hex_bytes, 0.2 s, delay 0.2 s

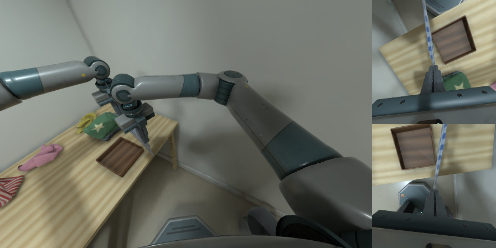R -183 460 333, 0 100 0, 69 0 73, 2. L -340 459 482, 0 100 0, -69 0 -72, 2. Base. Camera 662, 0 73 68, 100 0 0

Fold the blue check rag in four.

800800800800800800F9D800800800800800800FA0801800803
